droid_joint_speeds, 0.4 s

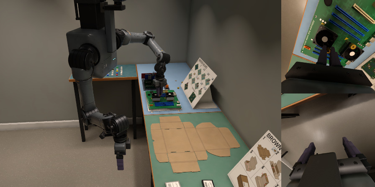R joints -3 -5 39 121 -5 -115 -48, 313 -447 99, 0 0 -100, 24 -97 0, 94. L joints 65 68 -91 121 -74 -20 89, 335 325 87, 0 0 -100, 78 63 0, 14. Torso joints 497. Base. Camera 656 -1265 897, -25 86 -45, 96 28 -1

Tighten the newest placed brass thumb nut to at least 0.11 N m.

[0.00, 0.00, 0.00, 0.00, 0.00, 0.00, 0.00, 0.00, 0.01, 0.00, -0.01, 0.00, 0.01, 0.00, -2.11, 0.90, 0.000, 0.000, 0.000, 0.000]
